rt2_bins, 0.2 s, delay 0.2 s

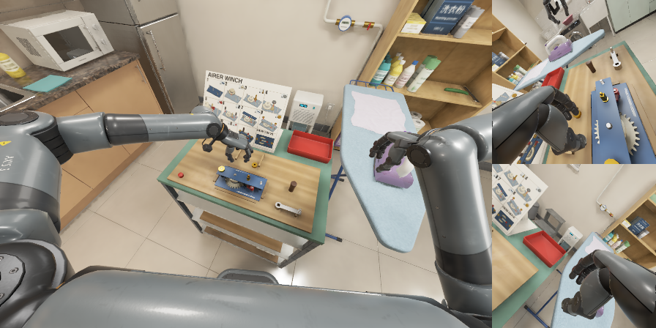R 461 -366 233, 0 1 -100, 99 -17 0, 38, tips 17 19 124, 26 74 125, 6 74 125, -13 40 67. L 548 68 97, 0 1 -100, -21 98 1, 38, tips 17 -19 124, 26 -74 125, 6 -74 124, -13 -41 67. Camera 124 6 615, 61 5 -79, 8 -100 0

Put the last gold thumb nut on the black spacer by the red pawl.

0 128 128 128 128 128 128 153 128 128 128 128 128 128 128 128 128 128 128 128 133 116 126 126 129 185 152 128 128 128 128 128 128 128 128 128 128 128 128
